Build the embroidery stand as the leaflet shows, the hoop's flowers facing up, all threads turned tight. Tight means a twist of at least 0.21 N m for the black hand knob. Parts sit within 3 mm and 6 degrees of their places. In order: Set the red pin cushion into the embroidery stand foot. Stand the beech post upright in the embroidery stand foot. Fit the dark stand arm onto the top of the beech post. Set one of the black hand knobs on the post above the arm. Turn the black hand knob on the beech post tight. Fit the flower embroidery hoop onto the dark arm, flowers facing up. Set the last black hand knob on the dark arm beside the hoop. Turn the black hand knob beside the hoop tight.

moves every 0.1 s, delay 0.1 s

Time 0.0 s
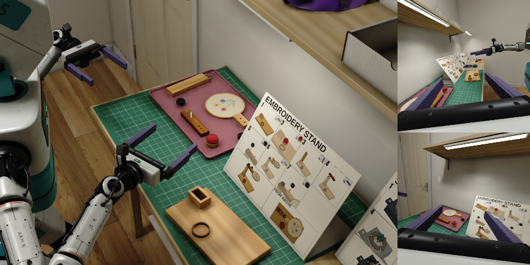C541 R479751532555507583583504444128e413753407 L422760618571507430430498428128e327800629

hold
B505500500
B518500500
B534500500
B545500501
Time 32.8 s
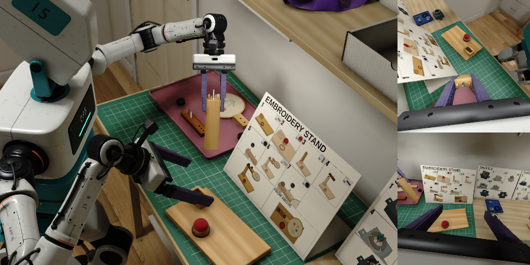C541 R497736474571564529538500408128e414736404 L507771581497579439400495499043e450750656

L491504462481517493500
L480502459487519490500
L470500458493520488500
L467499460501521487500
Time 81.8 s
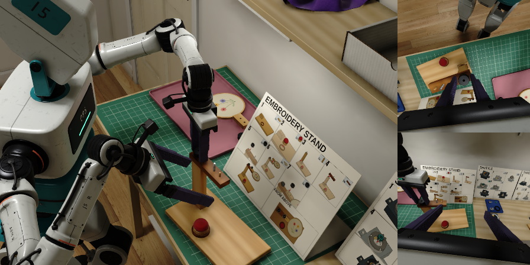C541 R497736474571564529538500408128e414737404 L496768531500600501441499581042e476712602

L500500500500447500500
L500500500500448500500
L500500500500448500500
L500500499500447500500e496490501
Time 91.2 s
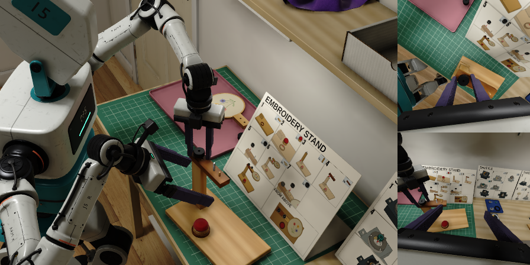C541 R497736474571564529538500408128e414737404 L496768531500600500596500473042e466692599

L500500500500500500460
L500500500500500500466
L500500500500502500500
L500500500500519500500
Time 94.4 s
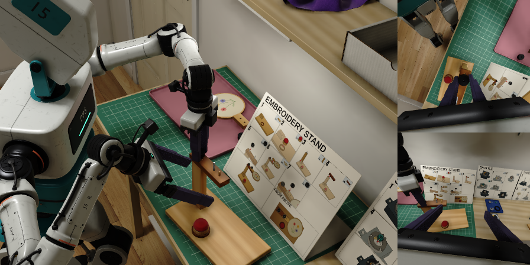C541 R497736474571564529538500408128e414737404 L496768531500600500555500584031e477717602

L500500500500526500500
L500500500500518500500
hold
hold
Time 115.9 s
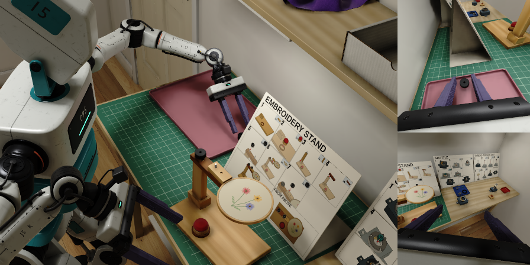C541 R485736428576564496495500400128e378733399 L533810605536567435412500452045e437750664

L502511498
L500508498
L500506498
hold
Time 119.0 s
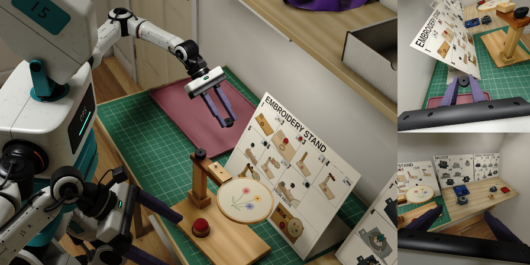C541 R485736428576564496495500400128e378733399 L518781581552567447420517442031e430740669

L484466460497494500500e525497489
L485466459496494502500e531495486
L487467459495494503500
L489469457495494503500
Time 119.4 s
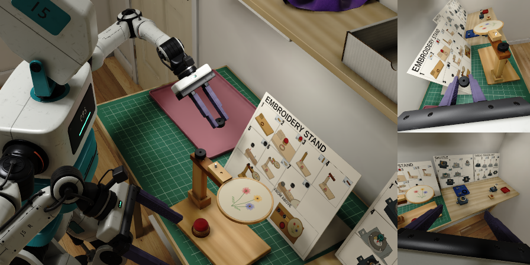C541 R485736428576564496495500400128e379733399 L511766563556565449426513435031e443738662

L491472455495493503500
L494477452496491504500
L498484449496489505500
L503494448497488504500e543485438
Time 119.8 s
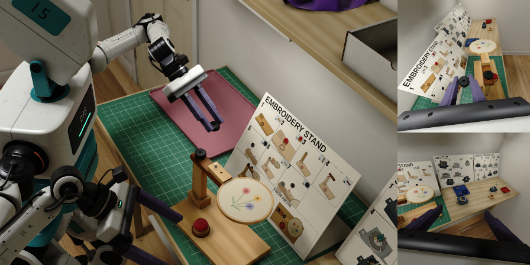C541 R485736428576564496495500400128e379733399 L508754543559565452434505425031e464734643

L506502450499487503500e535484435
L504505456500487503500
L501505463501488502500
L498503472501491501500
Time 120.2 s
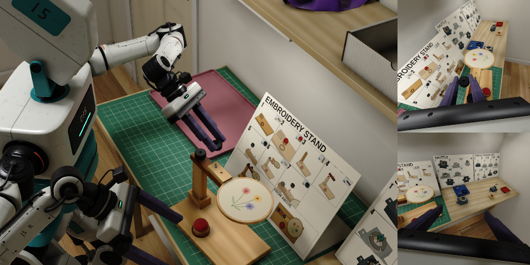C541 R485736427576565496495500400128e379734399 L510755522564568464450501414031e477728616

L496503481500495500500
L498502491
L499501498500500500500
hold
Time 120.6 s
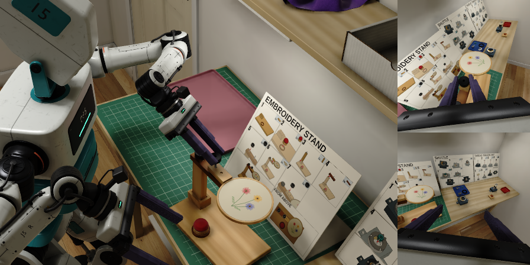C541 R485736428576564496495500400128e379734399 L509756515566568469456501410031e478727608

hold
hold
L501502500
L502504500500500501500
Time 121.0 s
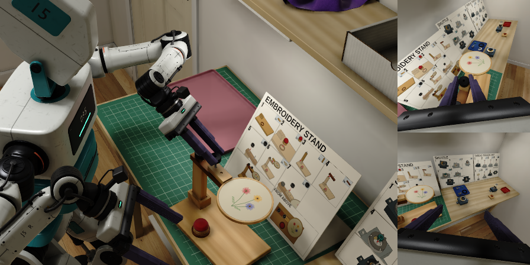C541 R485736428576564496495500400128e379733399 L509756515566568469456501410031e478727608

L502505500
L500505500
L499506500
L500506500
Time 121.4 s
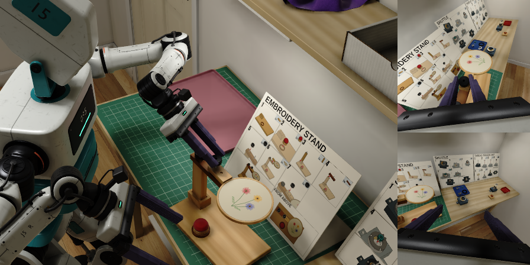C541 R485736428576564496495500400128e379733399 L509759515565569469456501410031e478728608

L500505500
L500505500
L500504500
L500503500
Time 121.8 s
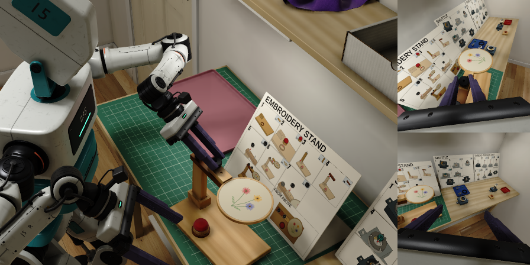C541 R485736428576564496495500400128e379734399 L510761515565569469456501410031e478729608

hold
L500502500
hold
hold
L500500500
hold
hold
hold
L500500500500500500511
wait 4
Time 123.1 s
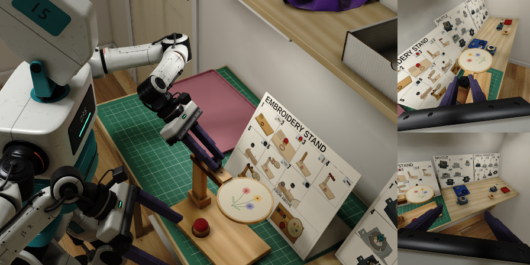C541 R485736428576564496495500400128e379734399 L509761515565569469456501410042e478729608

hold
L500501500501500501500
L500502500502500505500
L500502500504500509500
L499501500507500513500
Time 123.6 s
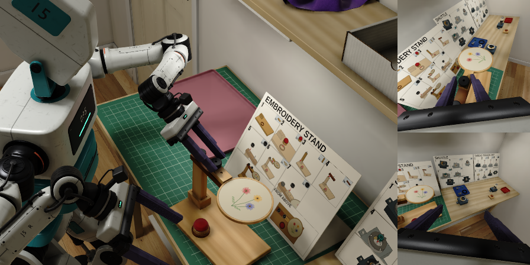C541 R485736428576564496495500400128e379734399 L509761515562573470456501410042e479728607

L498501501508500515500
L498501501508500516500
L499501501508500516500
L499501501508499516500
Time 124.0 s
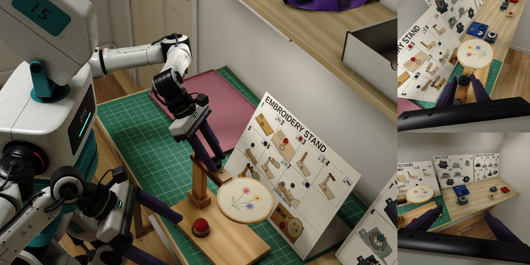C541 R485736428576564496495500400128e379734399 L509762515543588480455501410042e479725599

L498502501508499516500
L498502500508500516500
L498502500508500516500e496489475
L498502501508500515500e494484475
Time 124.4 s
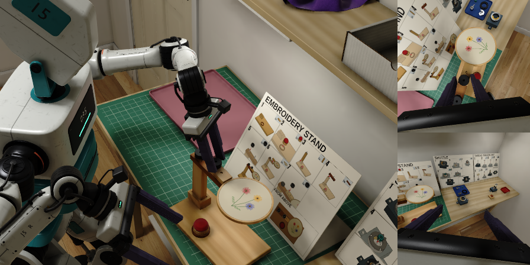C541 R485736428576564496495500400128e379733399 L508763515519598492456501410042e478721588

L498502502507500514500e493486476
L499502501506500511500
L500501500504499507500
Le498497493
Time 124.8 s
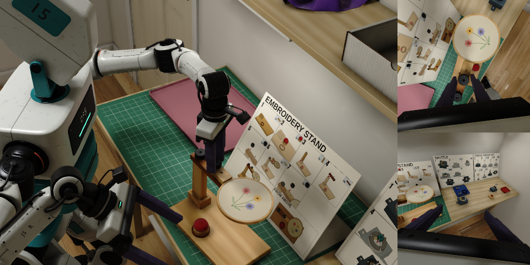C541 R485736427576564496495500400128e379734399 L507764516499600502455501411042e475718578

L500500501500500500500
hold
L500500500
L500500499500500500460
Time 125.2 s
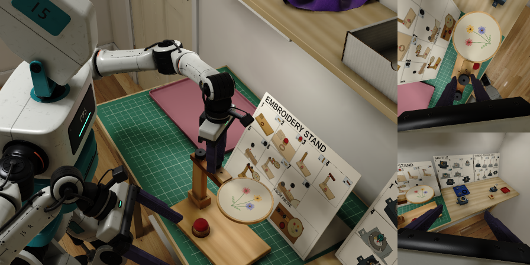C541 R485736428576564496495500400128e379733399 L507764516498600502456501410042e475717579

L500500499500500500460
L500500500500500500460
hold
hold
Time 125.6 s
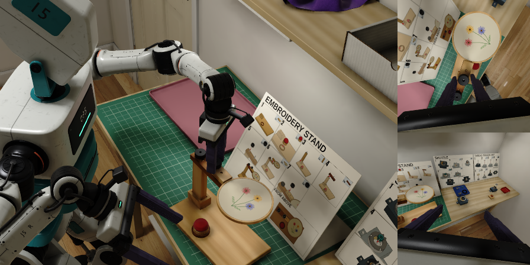C541 R485736428576564496495500400128e379733399 L507764516498600502456501410034e475717578

L500500500500500500490
L500500500500508500490e498494502
L500500500499528501490
L500500500499544501500
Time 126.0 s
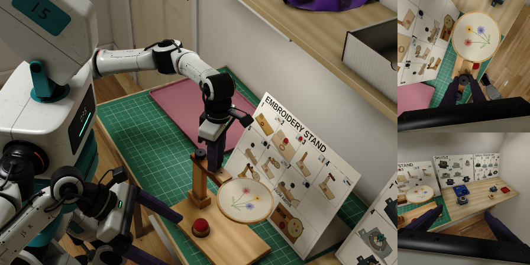C541 R485736428576564496495500400128e379734399 L507764516498600502446501416031e475716579

L500500500499550501500
L500500500499551501500e499495501
L500500500499551501500
L500500500499550501500e499496501
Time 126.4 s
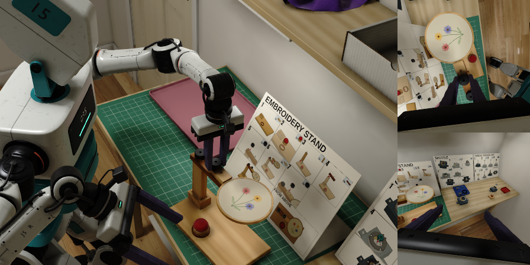C541 R485736428576564496495500400128e379733399 L507764516498600502403499476031e475715579

L500500500499550501500
L500500500499551501500
L500500500499551501500
L500500499499551501500
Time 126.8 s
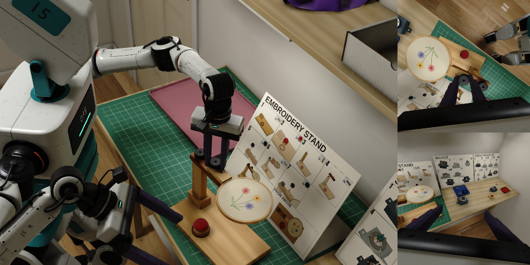C541 R485736428576564496495500400128e379733399 L507764516498600502414497550031e475715579

L500500499499551501500
L500500500499551501500e500498499
L500500500499551501500e499495501
L500500500499550501500
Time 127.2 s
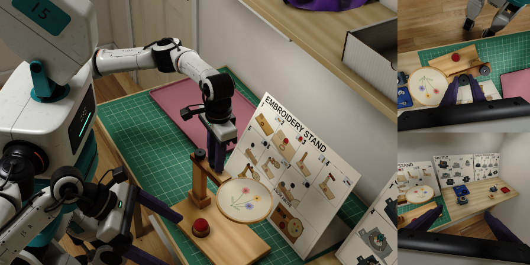C541 R485736428576564496495500400128e379733399 L507764516498600503474497597031e474714579

L500500500499550501500
L500500500499551502500
L500500500499551502500
L500500500499543501500
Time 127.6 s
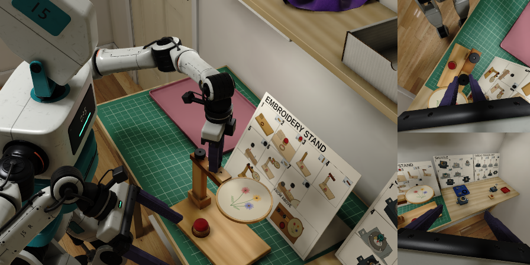C541 R485736428576564496495500400128e379733399 L507764516498600502549499587031e475715579

L500500500500523500500
L500500500500506500500
hold
hold
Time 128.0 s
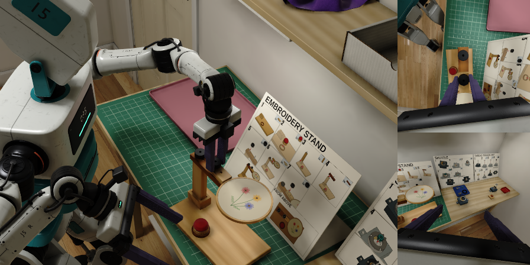C541 R485736428576564496495500400128e379733399 L507764516498600502572500569031e475715579

hold
L500500500500500500511
hold
hold
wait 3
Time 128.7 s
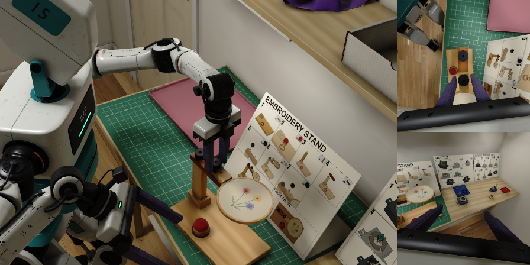C541 R485736428576564496495500400128e379733399 L507764516498600502572500569042e475715579

L500500500500492500500
L500500500500472500500
L500500500501455499500
L500500500501449499500
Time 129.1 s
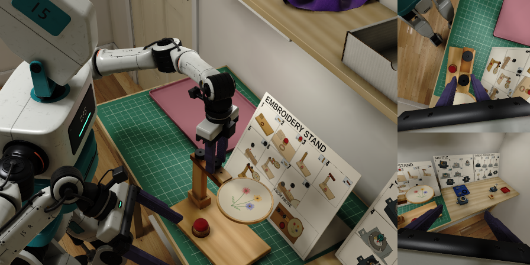C541 R485736428576564496495500400128e379733399 L507764516498600502541499591042e475715579

L500500500501448499500
L500500500501448499500
L500500500501448499500
L500500500501448499500
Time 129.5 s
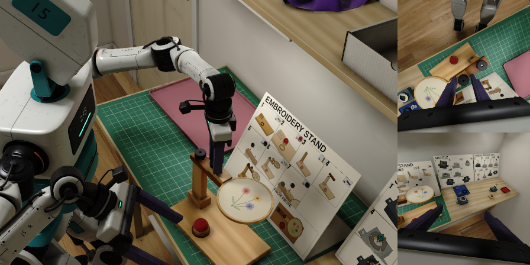C541 R485736428576564496495500400128e379733399 L507764516498600502464497593042e474714579

L500500500501448499500
L500500500501448499500
L500500500501448499500e498494501
L500500500501448498500
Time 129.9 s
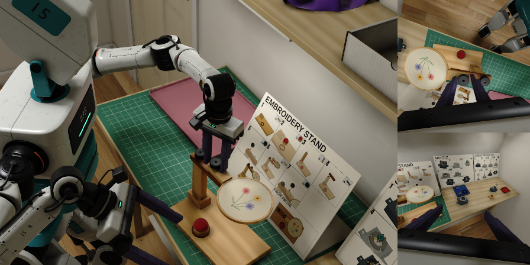C541 R485736428576564496495500400128e379733399 L507764516498600503408497539042e474712579

L500500500501448498500
L500500500501448499500
L500500500501448499500
L500500500501448499500
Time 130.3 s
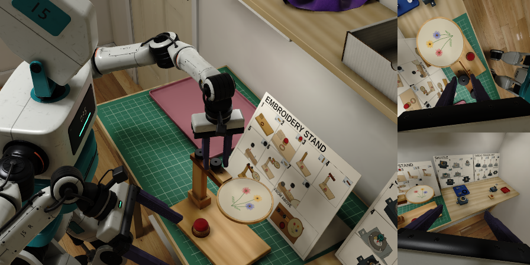C541 R485736428576564496495500400128e379733399 L507764516498600503408499461042e473711579

L500500500501448499500
L500500500501448498500
L500500500501448498500
L500500500500448499500
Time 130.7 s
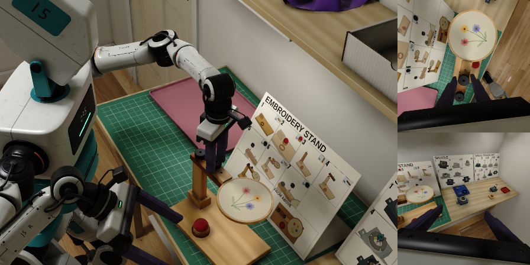C541 R485736428576564496495500400128e379733399 L507764516498600503463502407042e473709579

L500500500501448499500
L500500500501448499500
L499500499501448499500
L500500500501448499500
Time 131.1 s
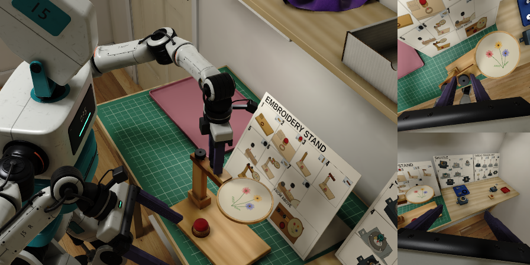C541 R485736428576564496495500400128e379733399 L507764516498600502541503409042e472707579

L500499500501448499500e496491499
L500500500501448499500
L500500500501449499500
L500500500501449499500
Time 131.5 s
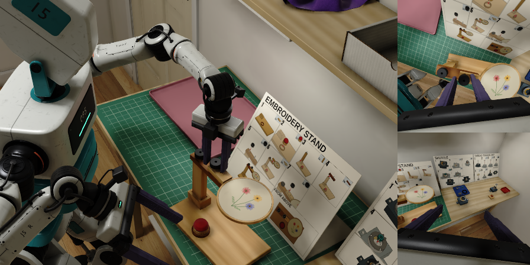C541 R485736428576564496495500400128e379733399 L507764516498600502594503465042e471704579

L500500500501456499500
L500500500501476500500
hold
hold
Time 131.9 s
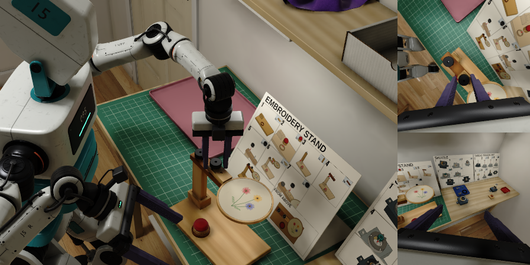C541 R485736428576564496495500400128e379733399 L507764516498600502600502506042e470703578

L500500501500500500460
L500500500500500500460
L500500500500501499460
L500500500500501500490
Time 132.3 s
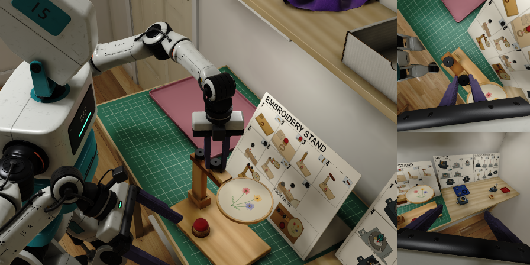C541 R485736428576564496495500400128e379733399 L507764516498600502600502505031e470703578

L500500500500501500490
L500500500500518500490
L500500500499539501500
L500500500499549501500
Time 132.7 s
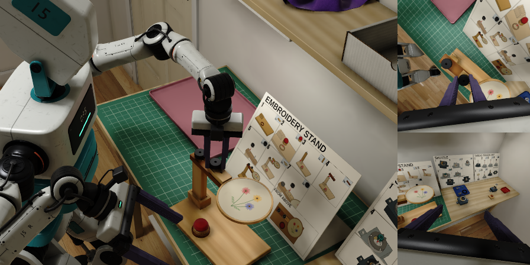C541 R485736428576564496495500400128e379733399 L507764516498600502597503476031e470704579

L500500500499551501500
L500500500499552501500
L500500500499552501500
L500500500499552501500
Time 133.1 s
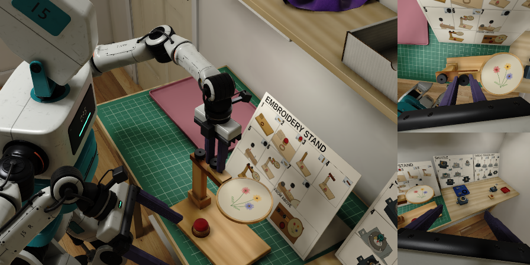C541 R485736428576564496495500400128e379733399 L507764516498600503552503414031e472707579

L500500500499552501500
L500500500499552501500
L500500500499552501500
L500500500499552501500
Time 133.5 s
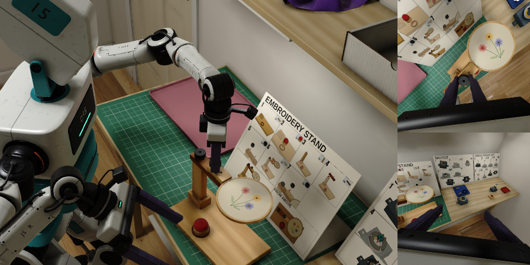C541 R485736428576564496495500400128e379733399 L507764516498600503475502403031e473709579

L500501500499552502500
L500501500499552502500
L500501500499553501500
L500501500499553501500
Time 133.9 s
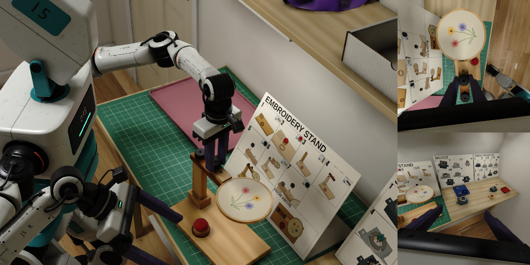C541 R485736428576564496495500400128e379733399 L507764516498600503413500451031e473711579

L500501500499552502500
L500501500499552502500
L500501500499552501500
L500501500499552501500
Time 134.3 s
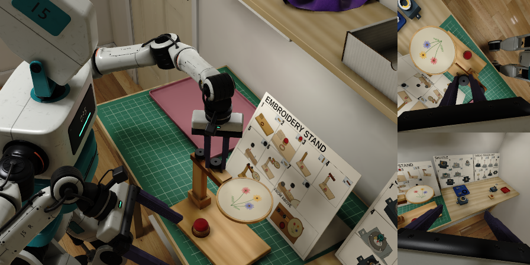C541 R485736428576564496495500400128e379733399 L507764516498600502404498528031e474713579

L500501500499552502500
L500501500499552502500
L500501500499552501500
L500500500499552501500
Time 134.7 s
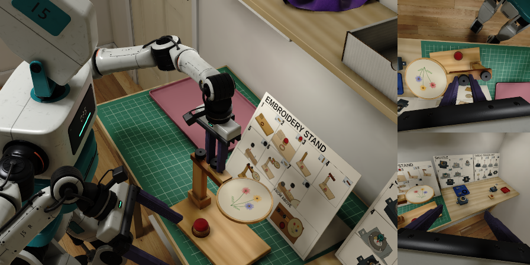C541 R485736428576564496495500400128e379733399 L507764516498600502453497588031e475714579

L500501500499552501500
L500501500499552501500
L500501500500552501500
L500501500500552501500
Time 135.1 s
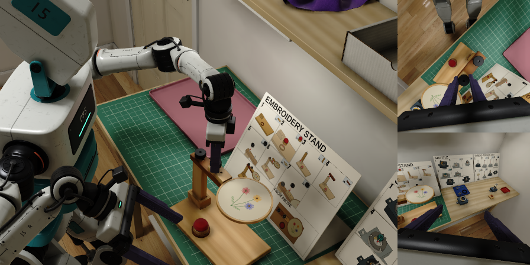C541 R485736428576564496495500400128e379733399 L507764516498600502530499595031e475715579

L500501500499550501500
L500500500499534501500
L500500500500514500500
hold
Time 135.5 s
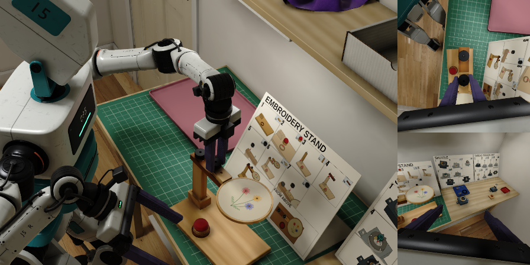C541 R485736428576564496495500400128e379733399 L507764516498600502572500569031e475716579

hold
L500500500500500500510
hold
hold
hold
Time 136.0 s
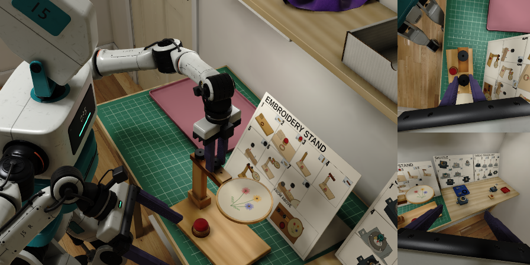C541 R485736428576564496495500400128e379733399 L507764516498600502573500569040e475716579

L500500500500498500500
L500500500500482500500
L500500500501461499500
L500500500501450499500
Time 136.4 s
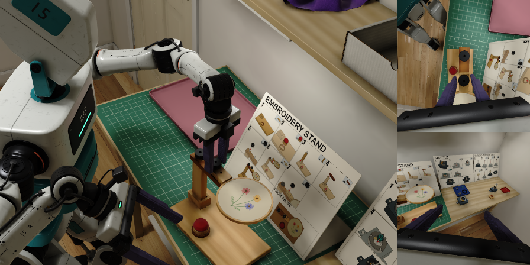C541 R485736428576564496495500400128e379733399 L507764516498600502558499582041e475716579

L500500500501448499500
L501500501501448499500
L500500500501448499500e498494501
L500500500501448499500
